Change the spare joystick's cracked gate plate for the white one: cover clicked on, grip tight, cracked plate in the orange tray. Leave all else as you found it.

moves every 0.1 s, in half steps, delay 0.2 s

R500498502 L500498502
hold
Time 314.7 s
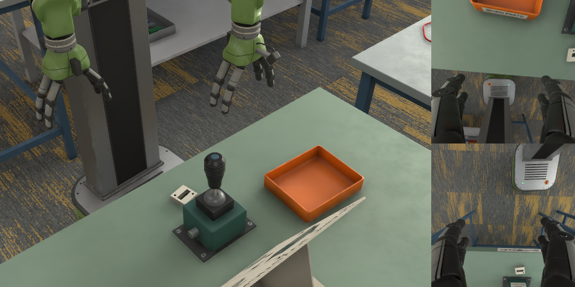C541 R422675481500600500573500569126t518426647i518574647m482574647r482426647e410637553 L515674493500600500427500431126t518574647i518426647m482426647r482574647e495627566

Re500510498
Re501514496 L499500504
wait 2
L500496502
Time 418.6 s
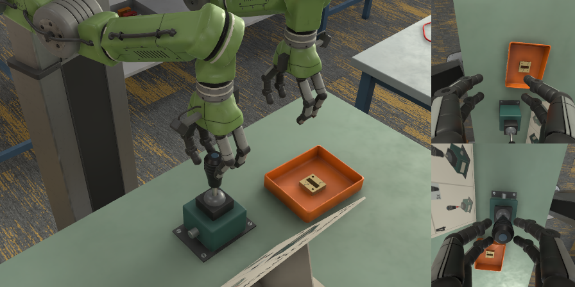C541 R498661421500600500417500556036t518474647i518526647m482526647r482474646e433614461 L538664466500600500563500423070t519543646i518457646m482457647r482542646e494626525

R498498502500394500500
R498498500500394500500
R498498502500392500500
R498498502500416500500
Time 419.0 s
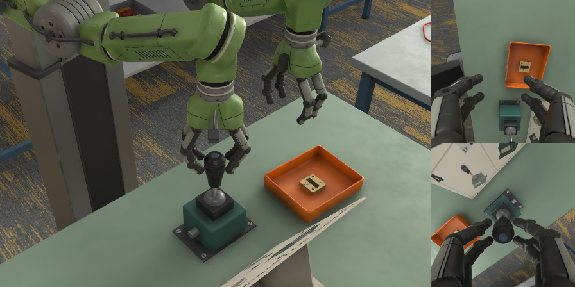C541 R498661421500600500402500482036t518474647i518526647m482526647r482474646e433614461 L538664466500600500563500423070t519543646i518457646m482457647r482542646e494626525

R498500502500456500500
hold
hold
hold
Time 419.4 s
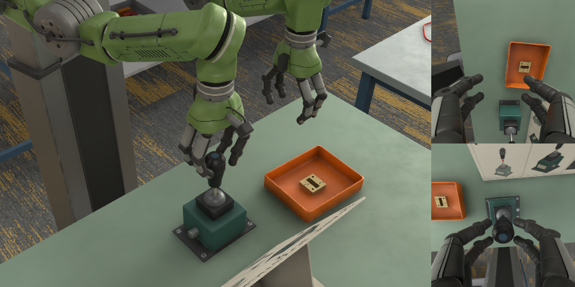C541 R498661421500600500421500438036t518474647i518526647m482526647r482474646e433614461 L538664466500600500563500423070t519543646i518457646m482457647r482542646e494626525

Rt500505500i500494500m500494500r500505500
Rt500511500i500489500m500488500r500511500
Rt500504499i500493498m500493498r500506499
Rt500516494i500477491m500477491r500523492
Rt500501500i500499500m500497500r500502500
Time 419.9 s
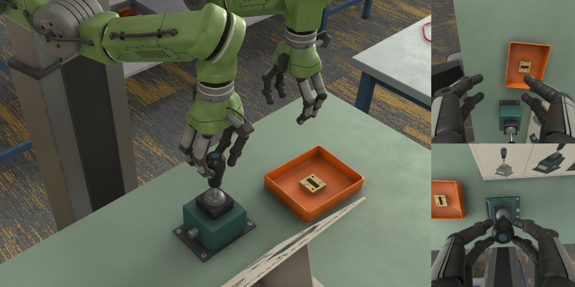C541 R498661421500600500421500439027t518479647i518522647m482522647r482478646e433614461 L538664466500600500563500423070t519543646i518457646m482457647r482542646e494626525

Rt500506498i500490497m500491497r500509497
Rt500518492i500472486m500474487r500527487
Rt500531483i500457471m500458472r500542472
R500496502500522498500t500531481i500456469m500458470r500543470
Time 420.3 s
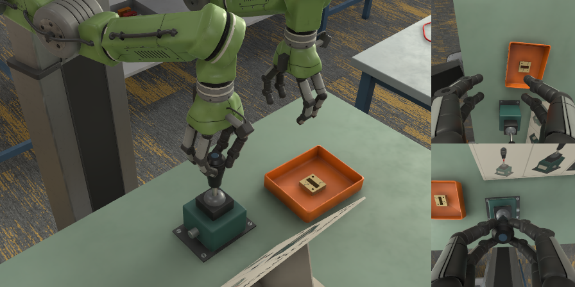C541 R497661421500600500421500439018t519483646i518517646m482516646r482483646e433614461 L538664466500600500563500423070t519543646i518457646m482457647r482542646e494626525

R500496502500564498500t499529482m500459471
R500496502500596500500t498527484i500460473m500462474r500539473
R500496502500606500500t498525485i500461474m500463475r500538474
R500496500500608498500t498524486i500461475m500464476r500538475
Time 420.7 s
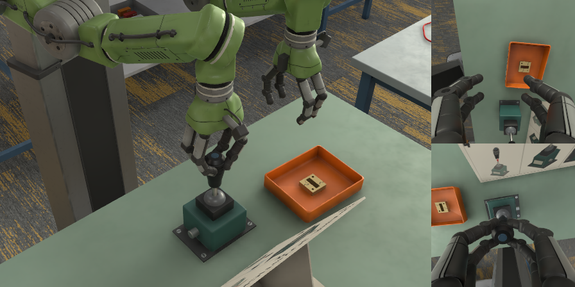C541 R497662421500600500407500463012t520487644i518514645m482512644r482486645e434617461 L538664466500600500563500423070t519543646i518457646m482457647r482542646e494626525

R500496500500608498500i500462476r500537476
R500496500500608500500t498524487m500464477
R500496500500608500500
R498496500498608500500e502508500
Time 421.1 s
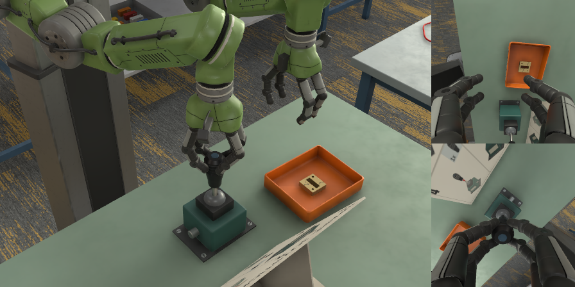C541 R498662422500600501408500538012t520487644i518514645m482512644r482486645e435621460 L538664466500600500563500423070t519543646i518457646m482457647r482542646e494626525

R498496500498608500500t498523487i501463476m501465477r501536477e500498500
R498496500500606500500e500496500
R498496500500606500500i501463477m501465478r501536477e502500500
R498496500498608500500e502500500
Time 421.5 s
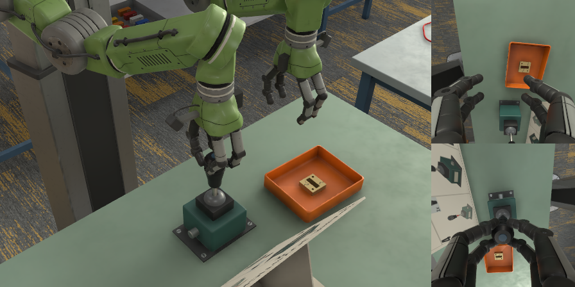C541 R498662422500600500460500592012t520487644i518514645m482512644r482486645e435622460 L538664466500600500563500423070t519543646i518457646m482457647r482542646e494626525

R498496500498608500500i501462476m501465478r501536477e502500500
R496496501500608500500e502498500
R496496501500608500500e502496500
R496496501500606500500e502496500
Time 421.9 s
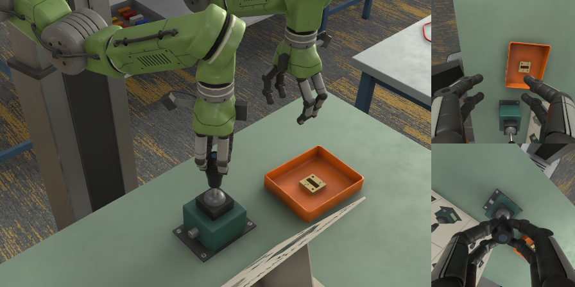C541 R498662421500600500526500597012t520486644i518514645m482512644r482486645e435623460 L538664466500600500563500423070t519543646i518457646m482457647r482542646e494626525

R496496503500606500500e502498500
R496496503500608500500e504498497
R496496503500608500500i501462476m501466478r501536477e504498497
R496496503500608500500i501462476m501466478r501536477e504498497
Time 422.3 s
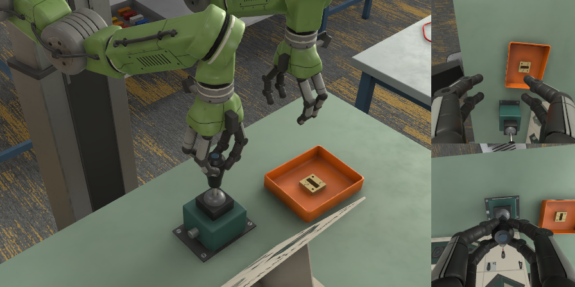C541 R498662421500600500586500552012t520487644i518514645m482512644r482486645e435623460 L538664466500600500563500423070t519543646i518457646m482457647r482542646e494626525

R496496503500608500500i501462476m501466478r501536477e504498497
R496496503500608500500i501463476m501465478r501536477e504498497
R498496502502606500500t498523488i501462476m501465478r501536477e504498497
R498496502502606500500i501462476m501465478r501536477e504498497
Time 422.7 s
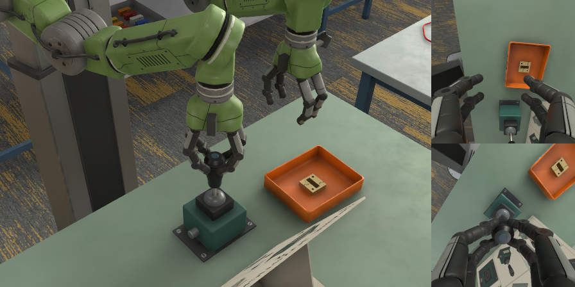C541 R498662421500600500595500468012t520487644i518514645m482512644r482486645e435623460 L538664466500600500563500423070t519543646i518457646m482457647r482542646e494626525

R499498504500608500500i502462475m502466478r502536477e504498497
R499498504500584500500i502463477m502466479r502535478
R499496504500544500500i502464477m502466479r502535478
Rt498522488i502464477m502466479r502535478
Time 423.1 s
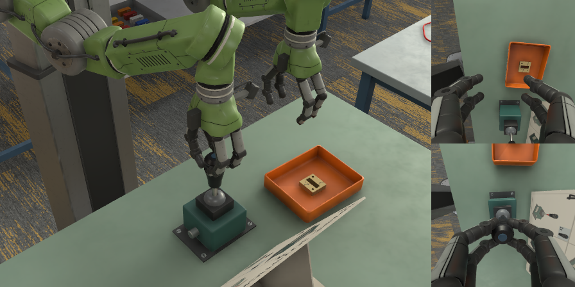C541 R498662421500600500547500412012t520486644i518514645m482512644r482486645e435623460 L538664466500600500563500423070t519543646i518457646m482457647r482542646e494626525

Ri502464477m502467479r502535478
Ri502463477m502467479r502535478
Rt499512495i501480491m501482492r501519491
Rt500500501i500499500m500499500r500501500
Rt500499500i500501500m500501500r500499500
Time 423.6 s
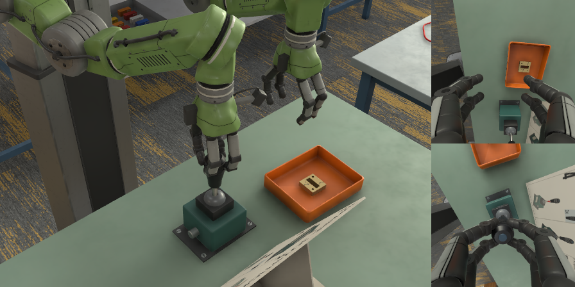C541 R498662421500600500537500407012t520486645i518515645m482512644r482486645e435623460 L538664466500600500563500423070t519543646i518457646m482457647r482542646e494626525

Rt500499500i500501500m500501500r500499500
Rt500498499i500501499m500501499r500499499
Rt500498499i500501499m500502499r500498499
Rt499491500i500507500m500510500r500491500
Rt498489501i500509501m500512501r500489501
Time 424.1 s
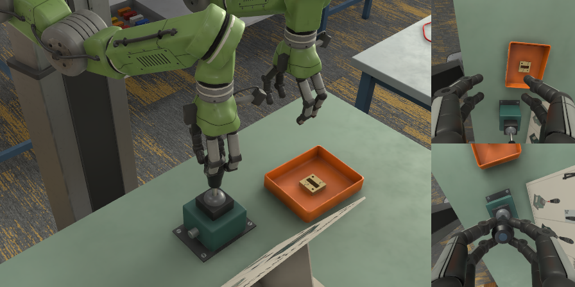C541 R497662421500600500537500407020t520483645i518518645m482516645r482483645e435623460 L538664466500600500563500423070t519543646i518457646m482457647r482542646e494626525

Rt498492502m500512502r500490502
Rt499497501i500504501m500505501r500496501
R498500500500478500500i500501501m500500501r500500501
R498500500500436500500t500501500
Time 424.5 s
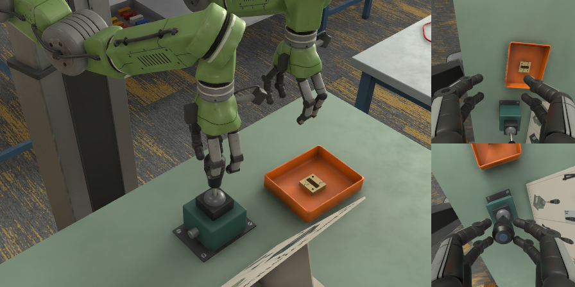C541 R498662422500600500537500407037t518473646i518526646m482527646r482473646e435623460 L538664466500600500563500423070t519543646i518457646m482457647r482542646e494626525

R496500501500404500500i500499500
R498498502500394500500
R498498502500394500500
R498498502500394500500e500494500
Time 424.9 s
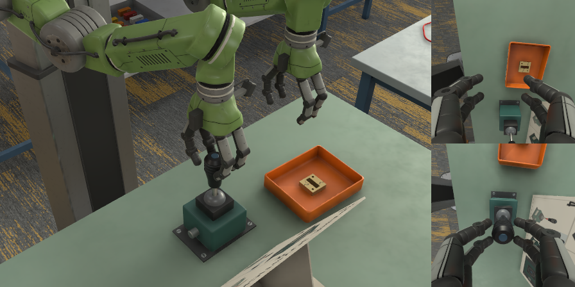C541 R498662421500600500582500442036t518474646i518526647m482526647r482474647e434620461 L538664466500600500563500423070t519543646i518457646m482457647r482542646e494626525

R498498502500394500500
R498498502500392500500e502498498
R498498502500392500500e502500498
R498500500500394500500e504504497
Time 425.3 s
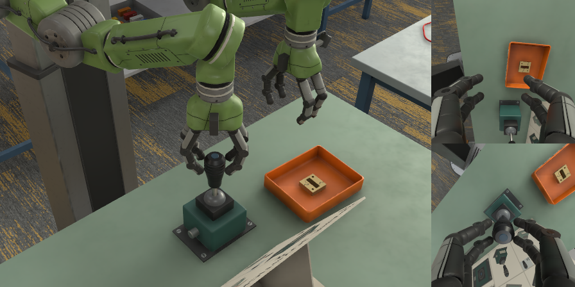C541 R498662422500600500599500515036t518474646i518526647m482526647r482474647e434619461 L538664466500600500563500423070t519543646i518457646m482457647r482542646e494626525

R500498500500394500500e504502497
R498498502500392500500e502500500
R498498502500392500500e502500500
R498498502500394500500e502500500
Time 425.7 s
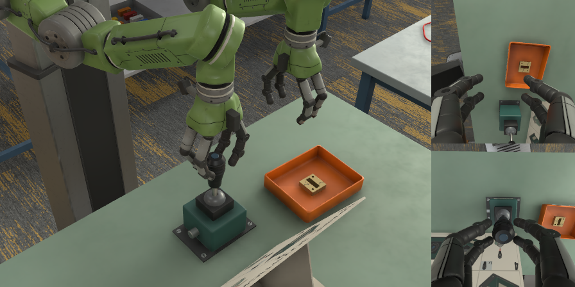C541 R498662421500600500560500580036t518474646i518526647m482526647r482474647e434619461 L538664466500600500563500423070t519543646i518457646m482457647r482542646e494626525

R498498502500394500500e502500500
R498498502500392500500e502500500
R498500502500392500500e502500500
R498498502500394498500e502502500
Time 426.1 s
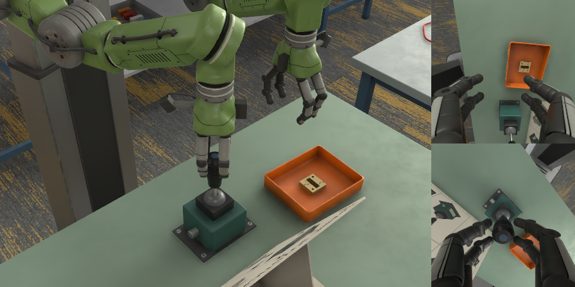C541 R498662421500600501498499600036t518474646i518526647m482526647r482474647e434619461 L538664466500600500563500423070t519543646i518457646m482457647r482542646e494626525

R498498502500394498500
R498498502498392500500
R498498502498392500500
R498498502500394500500
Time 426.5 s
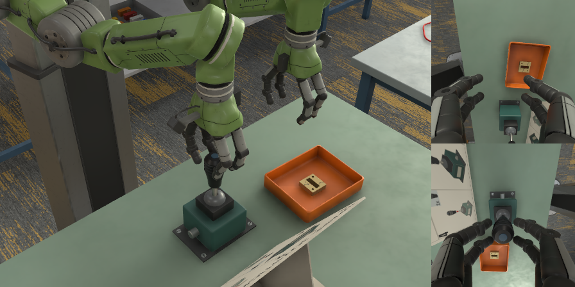C541 R498662421500600501429500570036t518474646i518526647m482526647r482474647e434619461 L538664466500600500563500423070t519543646i518457646m482457647r482542646e494626525

R498500500500394500500
R498500500500394498500
R498498500500392498500
R498498502500392500500
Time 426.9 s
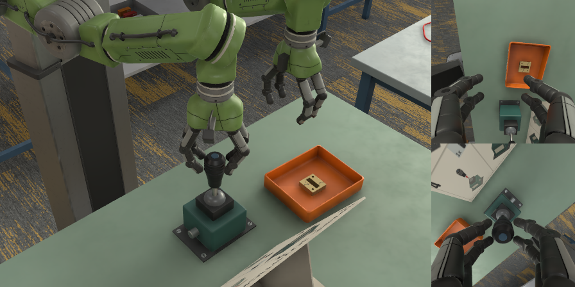C541 R498662421500600500400500501036t518474646i518526647m482526647r482474647e434615461 L538664466500600500563500423070t519543646i518457646m482457647r482542646e494626525

R498498502500416500500
R498498502500458500500
hold
hold
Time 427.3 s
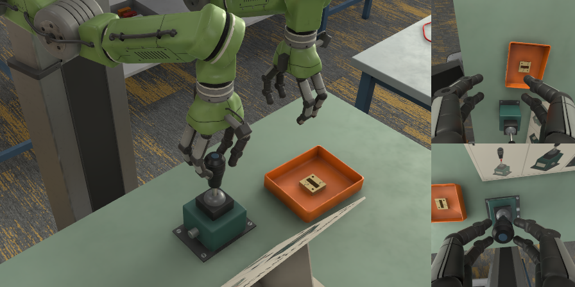C541 R498661421500600500421500439036t518474646i518526647m482526647r482474647e433615461 L538664466500600500563500423070t519543646i518457646m482457647r482542646e494626525

hold
Rt500505500i500494500m500494500r500506500
Rt500510500i500489500m500489500r500511500
Rt500504499i500494498m500493498r500507498
Rt500515495i500477491m500477491r500523491
Rt500503500i500497500m500497500r500503500
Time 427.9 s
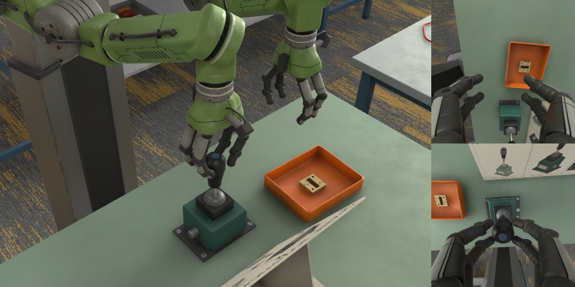C541 R498661421500600500421500439023t518481646i518520647m482519647r482480647e433615461 L538664466500600500563500423070t519543646i518457646m482457647r482542646e494626525

Rt500501500i500497500m500498500r500503500
Rt500513494i500479491m500479491r500522490
Rt500526485i500461476m500462476r500539475
R500500502500522500500t500531482i500457470m500458470r500544469
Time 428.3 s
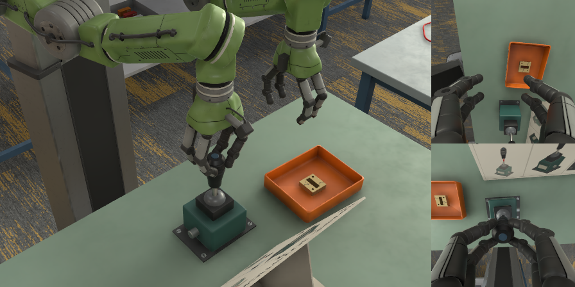C541 R498661421500600500421500439019t518483646i518517646m482516646r482483646e433615461 L538664466500600500563500423070t519543646i518457646m482457647r482542646e494626525

R500498502500562500500i500458470m500459471
R500496502500594500500i500458470
R500498500500606500500t498528484
R500498500498610500500i500457470
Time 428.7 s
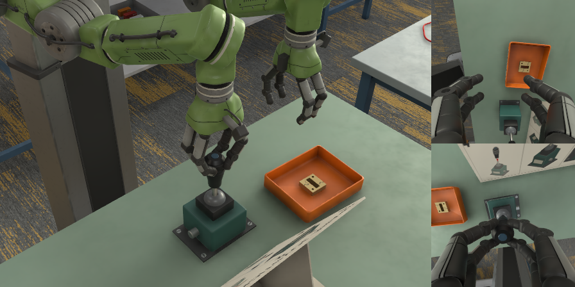C541 R497662422500600501411500455013t520486644i518515645m482512644r482487645e434616461 L538664466500600500563500423070t519543646i518457646m482457647r482542646e494626525

R500496500498608500500
R500498500500608500500
R498498500500608498500e505514497
R498498500500608500500
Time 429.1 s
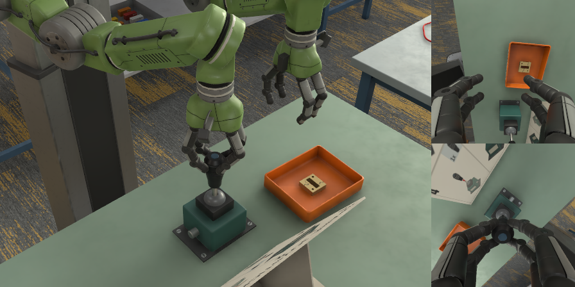C541 R498662422500600500407500538013t520486644i518515645m482512644r482487645e435622460 L538664466500600500563500423070t519543646i518457646m482457647r482542646e494626525

R498498500500608500500e502500500
R498498500500608500500e502494500
R498498500498608500500e500496500
R496498501500608500500e502500500
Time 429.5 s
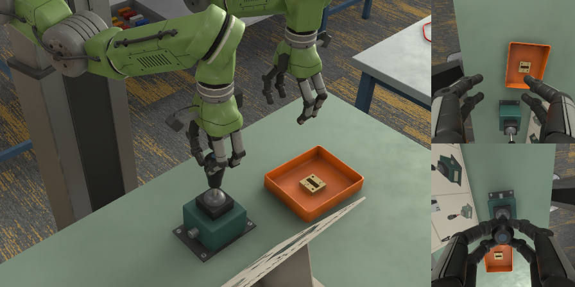C541 R498662422500600501451500587013t520486644i518515645m482512644r482487645e435623460 L538664466500600500563500423070t519543646i518457646m482457647r482542646e494626525

R496498501500608500500e504500497
R496498501500608500500i501458470m501461472r501541471e504500497
R496498501500608500500e504500497
R496498501500608500500e502496498
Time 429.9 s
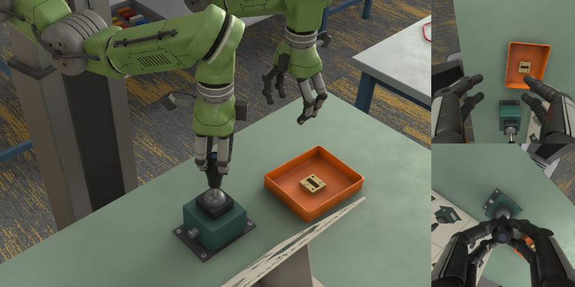C541 R498662421500600500526500597013t520486644i518515645m482512644r482487645e435623460 L538664466500600500563500423070t519543646i518457646m482457647r482542646e494626525

R496498503502606500500e502496498
R496498503502606500500e502500498
R496498503500608500500e502502498
R496498503500608500500e502500500
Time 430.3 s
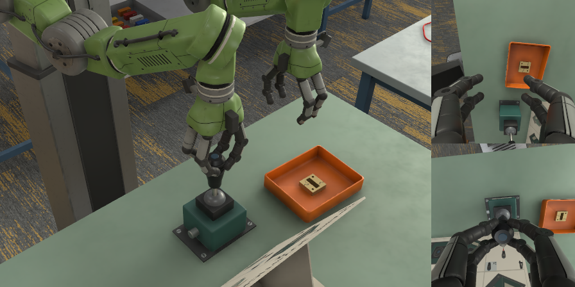C541 R498662421500600500590500543013t520486644i518515645m482512644r482487645e435623460 L538664466500600500563500423070t519543646i518457646m482457647r482542646e494626525

R497498505500608500500e500496500
R497498505502608500500e502496498
R497498505502606500500t498527484i501457470m501461472r501541471e502500498
R499498504502606500500i501457470m501461473r501541471e502502498
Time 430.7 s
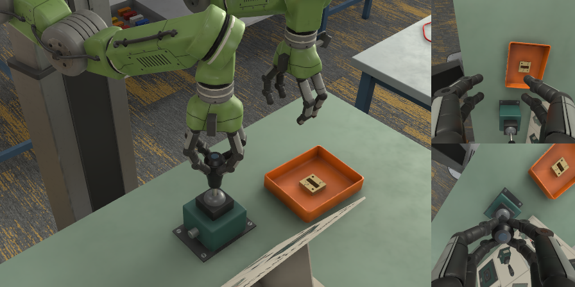C541 R498662421500600499595500468013t520486644i518515645m482512644r482487645e435623460 L538664466500600500563500423070t519543646i518457646m482457647r482542646e494626525

R499498504500608500500i501458470m501461472r501541471
R499498504500586500500i501457469m501461472r501541470
R499498504500544500500i501457469m502461472r501541470
Ri502457469m502461472r502541470
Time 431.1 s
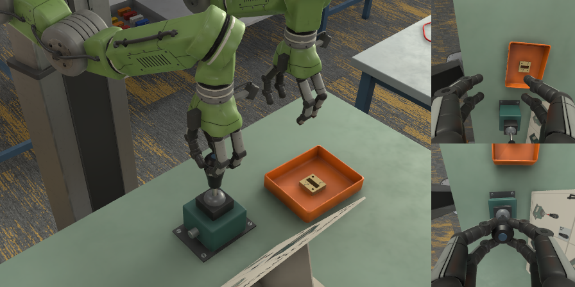C541 R497662421500600500547500412013t520486644i518515645m482512644r482487645e436624460 L538664466500600500563500423070t519543646i518457646m482457647r482542646e494626525

Ri502457469m502461472r502541470
Ri502457469m502461472r502541470
Rt499515493i501475488m501478489r501523488
Rt500499500i500499500m500499500r500501500
Ri500501500m500501500r500499500
Rt500499500i500501500m500501500r500499500
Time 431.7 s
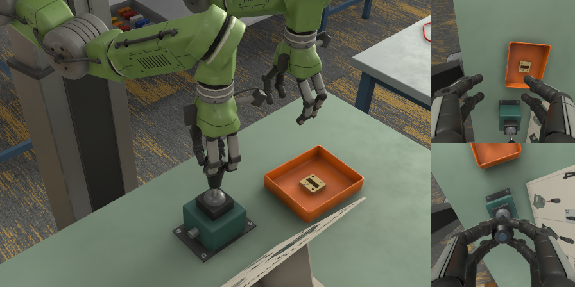C541 R497662421500600500537500407014t520485644i518515645m482512644r482487645e436625460 L538664466500600500563500423070t519543646i518457646m482457647r482542646e494626525

Rt500499500i500501500m500501500r500499500
Rt500498500i500501500m500502500r500498500
Rt499492501i500507500m500510500r500491500
Rt498489502i500509501m500512501r500488501
Rt498492502i500508501m500513501r500489501
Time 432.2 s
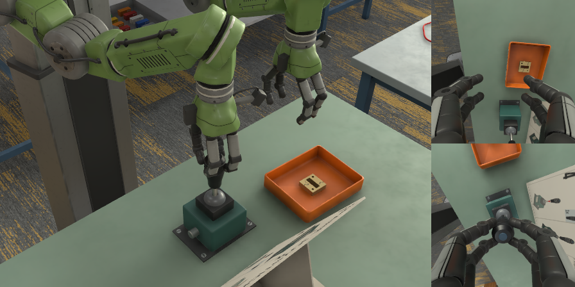C541 R497662421500600500537500407021t520482645i518519646m482516645r482483645e436625460 L538664466500600500563500423070t519543646i518457646m482457647r482542646e494626525

Rt499497501i500504501m500505501r500496501
R498498500500476498500i500501500
R498498500500436498500t500501500m500498500
R498498502500406500500
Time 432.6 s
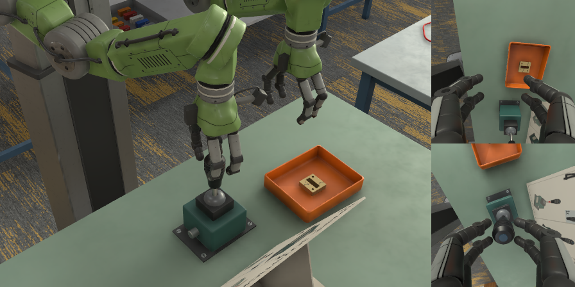C541 R498662421500600500542500409037t518473647i518527647m482528646r482473646e436625460 L538664466500600500563500423070t519543646i518457646m482457647r482542646e494626525

R498498502500394500500m500499500
R498500502500392500500
R498500500500394500500
R498498502498394500500e500490500
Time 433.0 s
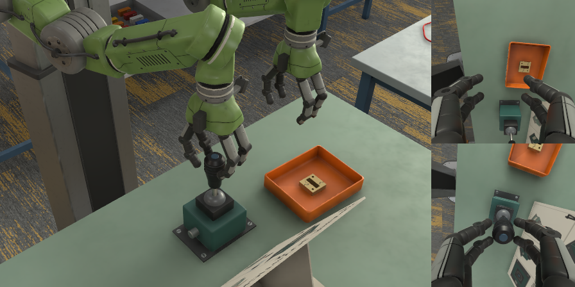C541 R498662421500600500587500451036t518474647i518526646m482526646r482474646e435622460 L538664466500600500563500423070t519543646i518457646m482457647r482542646e494626525

R498498502498394500500e502498500
R498498502500394500500e502502500
R498500500500392500500
R498498500500392500500e502498498
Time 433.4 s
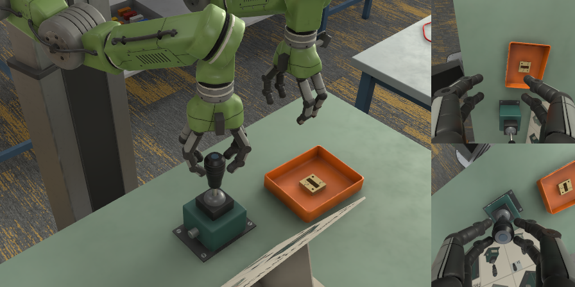C541 R498662422500600500597500525036t518474647i518526646m482526646r482474646e434620461 L538664466500600500563500423070t519543646i518457646m482457647r482542646e494626525

R498498502500394500500e504502497
R498498502500394500500e504504497
R498498502500392500500e502500500
R498498502500392500500e502498500
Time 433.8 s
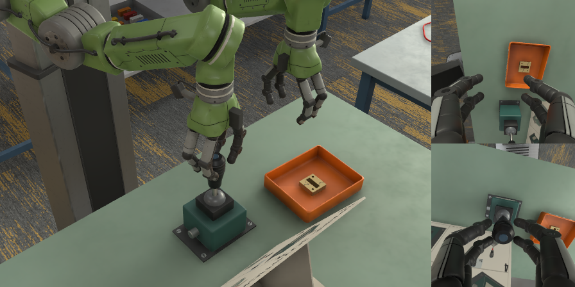C541 R498662421500600500553500585036t518474647i518526646m482526646r482474646e434620461 L538664466500600500563500423070t519543646i518457646m482457647r482542646e494627525

R500498502500394500500e502498500
R498498502500394500500e502502500
R498498500500392498500e502502500
R498498500498392498500e500500500
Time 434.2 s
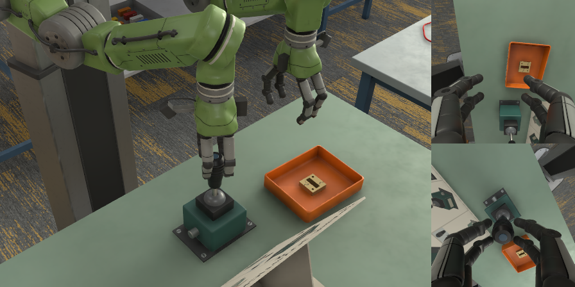C541 R498662422500600501470499595036t518474647i518526646m482526646r482474646e435620461 L538664466500600500563500423070t519543646i518457646m482457647r482542646e494627525

R498498502498392500500e502500500
R498500502500394500500e502502500
R498500502500394500500e502500498
R498498500500392500500e502498500
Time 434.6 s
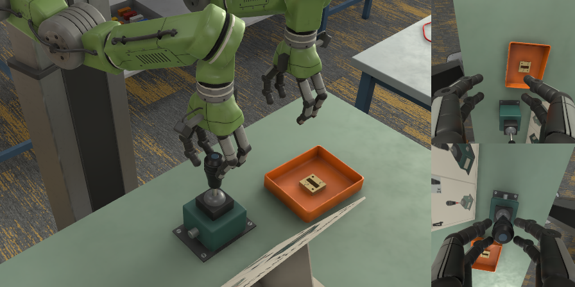C541 R498662422500600500417500555036t518474647i518526646m482526646r482474646e434620461 L538664466500600500563500423070t519543646i518457646m482457647r482542646e494627525

R498498502500392500500e502500500
R498498502500394500500e502502500
R498498502500394498500e502502500
R498498500500416498500e502502500
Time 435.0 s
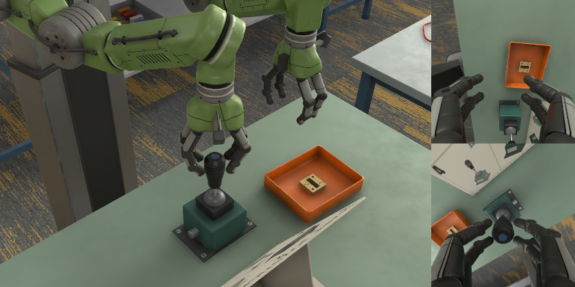C541 R498662421500600500404500473036t518474647i518526646m482526646r482474646e434620461 L538664466500600500563500423070t519543646i518457646m482457647r482542646e494627525

R498500500500456500500
hold
hold
hold
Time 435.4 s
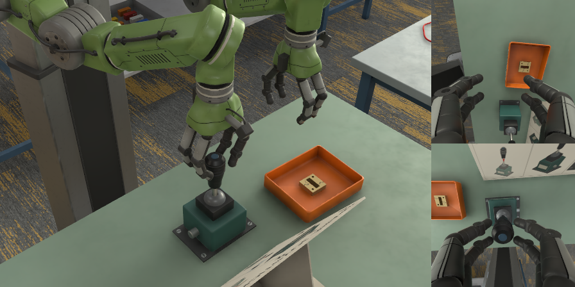C541 R498662421500600500421500438036t518474647i518526646m482526646r482474646e434620461 L538664466500600500563500423070t519543646i518457646m482457647r482542646e494627525

R498498502t500505500i500496500m500496500r500505500
hold
Rt500505500i500496500m500496500
Rt500505500i500496500m500496500r500505500
Rt500505500i500496500m500496500r500504500
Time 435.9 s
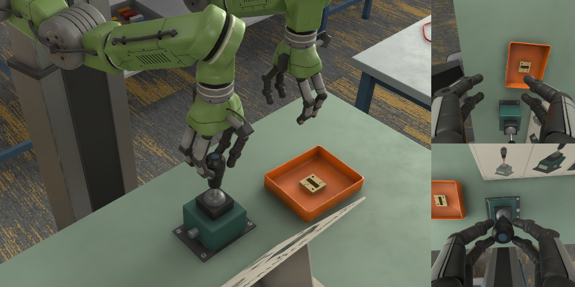C541 R498662421500600500421500439028t518479647i518523646m482523646r482478646e434620461 L538664466500600500563500423070t519543646i518457646m482457647r482542646e494627525

Rt500505500i500496500m500496500r500504500
Rt501500500i500496500m500496500r500505500
Rt500499499i500496500m500496500
Ri500496500m500496500r500505500
